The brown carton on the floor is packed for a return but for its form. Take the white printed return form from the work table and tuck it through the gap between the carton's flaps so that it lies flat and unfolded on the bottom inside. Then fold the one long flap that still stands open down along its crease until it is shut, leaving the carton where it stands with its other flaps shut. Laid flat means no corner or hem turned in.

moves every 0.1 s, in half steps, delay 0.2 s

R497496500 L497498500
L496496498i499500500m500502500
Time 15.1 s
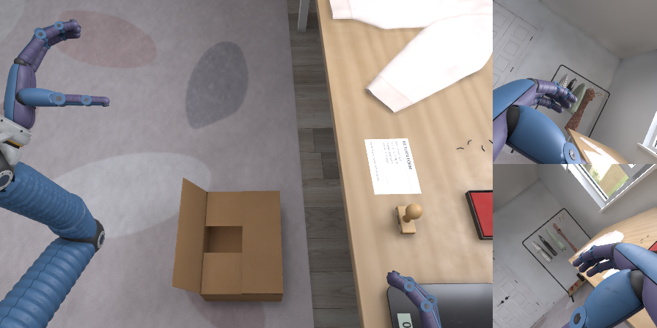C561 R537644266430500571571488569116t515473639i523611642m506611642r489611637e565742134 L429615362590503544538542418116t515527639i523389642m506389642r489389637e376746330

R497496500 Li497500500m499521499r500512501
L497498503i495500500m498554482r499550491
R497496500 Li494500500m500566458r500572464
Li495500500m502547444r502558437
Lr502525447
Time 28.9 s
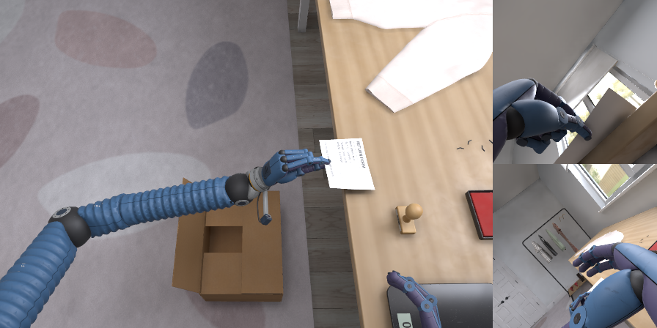C561 R537644266430499571571488569116t515473639i523611642m506611642r489611637e565742134 L535696356599494510506600502000t517459643i515446643m507466573r490464558e365738335

L405504507519528507500m500500496
L422526508522532510500
L444542509522532513500m501500496
L458554507522532513500
R497496500 L464556508523532514500
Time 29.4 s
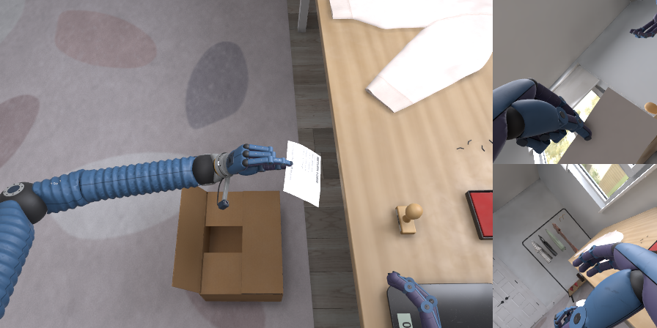C561 R537644266430499572571488569116t515473639i523611642m506611642r489611637e565742134 L514700356599501487501598517000t517459643i515446643m507466571r490464558e345715344

L467558508523532514500
L467556508525532513500
L468558507523530511500
R497496500 L468556507522530513500e530476513
L470558505523532514500e537476512
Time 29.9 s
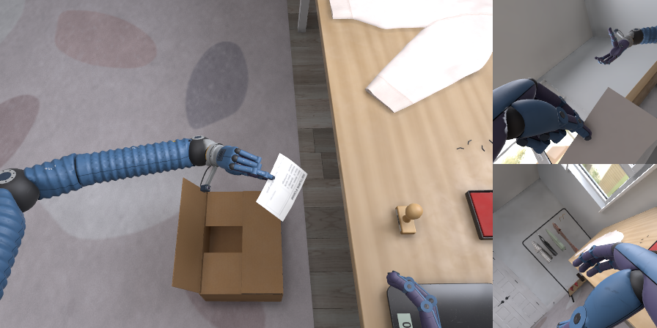C561 R537644266430499571571488569116t515473639i523611642m506611642r489611637e565741134 L505717357591517462498592538000t517459643i515446643m507466571r490464558e346706347

L471556507525532513500e540482510
L470554505523530511500e542488508
L468558507523530511500
L470556505523532511500
L471556504523532511500
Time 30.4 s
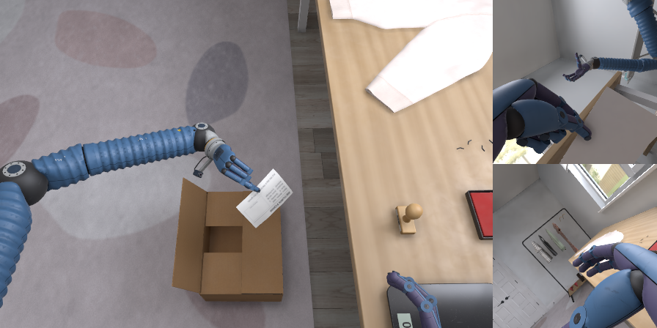C561 R537644266430499571571488569116t515473639i523611642m506611642r489611637e565741134 L497732357577534446501584555000t517459643i515446643m507466571r490464558e353702349

L470556502523530511500
L470556502525530513500
L470558502525530513500
L470558502523532511500
L470558502523532511500e551494503
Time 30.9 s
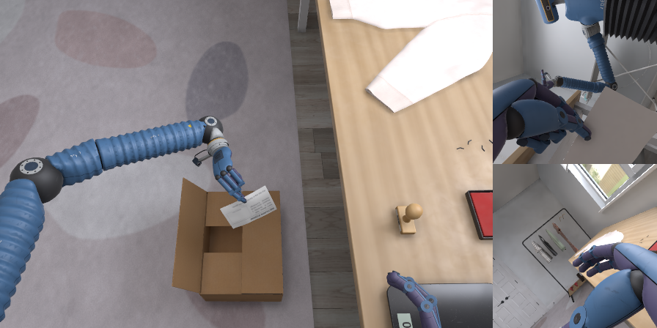C561 R537643266430499572571488569116t515473639i523611642m506611642r489611637e565741134 L487751358554556437512569571000t516458643i515446643m507466571r490464558e365700351

L472558501522530513500e549492502
L469558501522530513500
L470556500523530511500
L469560501525530513500
L470562500523532514500
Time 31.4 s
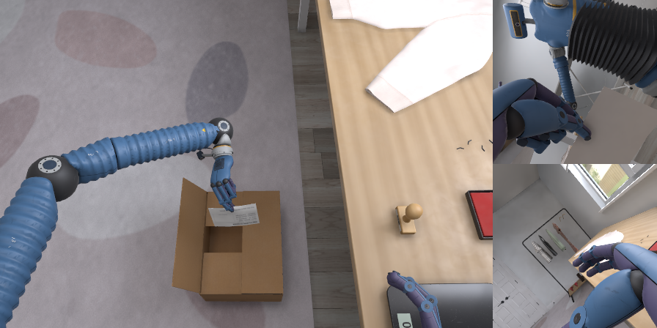C561 R537643266430499571571488569116t515473639i523611642m506611642r489611637e565741134 L477768359530573438526556578000t516458643i515446643m507466570r490464558e375699351

L472564498522532513500
L476570497523530511500
L479580497526528512500
L483588496526526512500e552516489
L488588495522524510500e552520486
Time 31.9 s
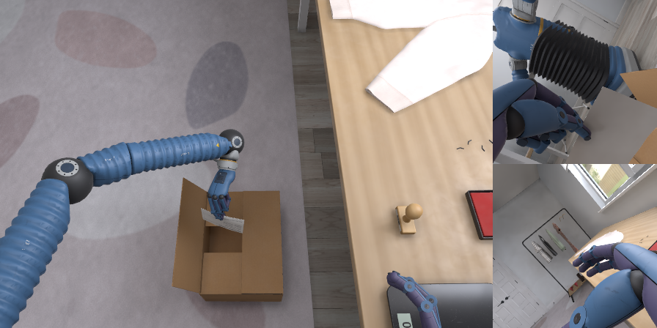C561 R537644266430499571571488569116t515473639i523611642m506611642r489611637e565742134 L470786359507585448541545579000t516458642i515446643m507466570r490464558e382700350

L492576497521522508500
L492562497517518507500
L495546497512512505500
L494530500510508502500
L496512498
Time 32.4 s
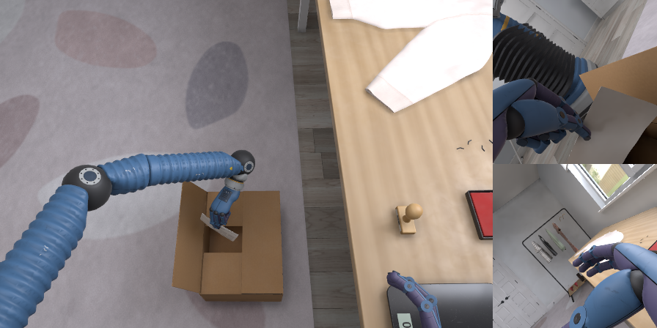C561 R537643266430499571571488569116t515473639i523611642m506611642r489611637e565741134 L466808359491593465554534577000t516458642i515446643m507466570r490464558e394706347

hold
hold
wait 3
L501498499
hold
hold
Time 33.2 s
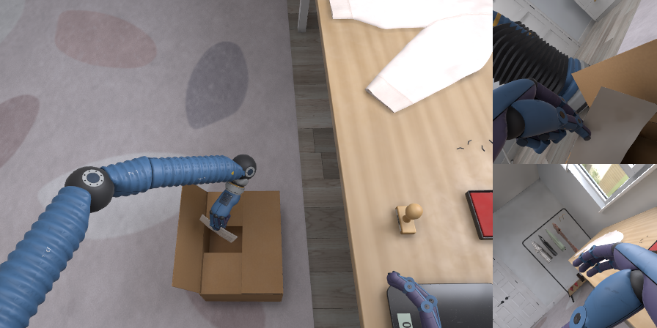C561 R537644266430499572571488569116t515473639i523611642m506611642r489611637e565741134 L466810359490594468555532577000t516458642i515446643m507466570r490464558e394706347

hold
L497496500499500499500
L497498500495502491500
L496500498491502484500
L495502497489502478500
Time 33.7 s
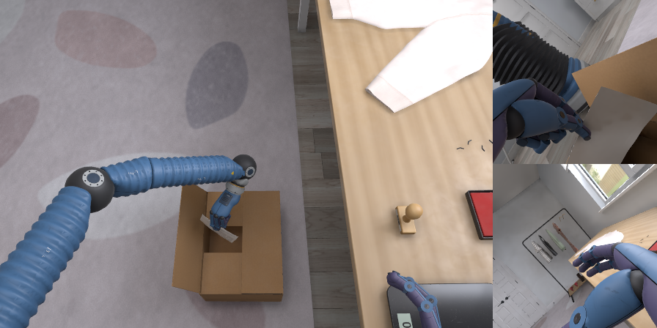C561 R537644266430499571571488569116t515473639i523611642m506611642r489611637e565741134 L466810359492594466556532576000t516458642i515446643m507466570r490464558e393706347

L493502498486504475500
L492504499486504475500m500499497
L493510498487504477500
L497524497491502484500
L497538497
